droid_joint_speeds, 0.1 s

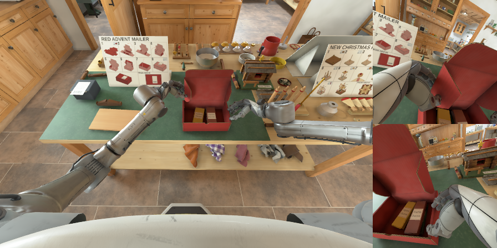R joints 47 72 -87 104 -3 -9 144, 602 -231 853, 0 72 -70, 98 -14 -14, 46, tips 13 19 134, 25 82 135, 7 83 135, -11 82 132. L joints 27 20 -34 102 24 -48 78, 687 7 913, 13 -81 -58, -99 -16 0, 31, tips 16 -34 132, 24 -79 135, 6 -82 134, -12 -83 131. Torso joints 739. Base. Head 0 54. Camera 122 0 1428, 58 0 -81, 0 -100 0

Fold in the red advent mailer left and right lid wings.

[0.00, 0.00, 0.00, 0.00, 0.00, 0.00, 0.00, 0.57, 0.000, 0.000, 0.000, -0.011, 0.011, 0.006, 0.000, 0.000, 0.000, 0.000, 0.000, 0.000, -0.09, -0.35, 0.08, -0.04, -0.62, -0.18, 0.30, 0.88, 0.002, 0.016, 0.013, 0.000, 0.000, 0.000, 0.000, 0.011, 0.000, 0.000, 0.015, 0.000, 0.001, 0.000, 0.000, 0.00, 0.00, 0.00]
